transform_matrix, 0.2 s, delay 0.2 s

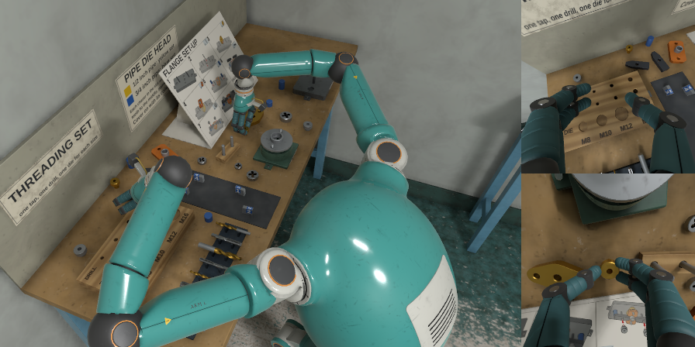R 575 -190 45, 0 1 -100, -21 98 1, 19, tips 0 -18 145, 12 17 146, -12 18 146. L 470 299 202, 65 11 -75, 1 -99 -14, 48, tips 0 33 145, 12 -32 146, -12 -32 147. Base. Camera -173 567 980, 45 -50 -74, -74 -67 0
right matrix: -0.977 -0.213 -0.002 0.575 -0.213 0.977 0.010 -0.190 0.000 0.010 -1.000 0.045; gripper: 0.019; thumb: 0.000 -0.018 0.145; index: 0.012 0.017 0.146; middle: -0.012 0.018 0.146
left matrix: 0.760 0.007 0.650 0.470 -0.084 -0.990 0.110 0.299 0.644 -0.139 -0.752 0.202; gripper: 0.048; thumb: 0.000 0.033 0.145; index: 0.012 -0.032 0.146; middle: -0.012 -0.032 0.147
base: 0.000 0.000 0.000

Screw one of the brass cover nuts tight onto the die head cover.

right matrix: -0.836 -0.549 -0.005 0.555 -0.549 0.836 0.009 -0.199 -0.001 0.010 -1.000 0.112; gripper: 0.004; thumb: 0.000 -0.004 0.140; index: 0.012 0.008 0.143; middle: -0.012 0.006 0.142
left matrix: 0.760 0.008 0.650 0.470 -0.085 -0.990 0.110 0.299 0.645 -0.139 -0.752 0.202
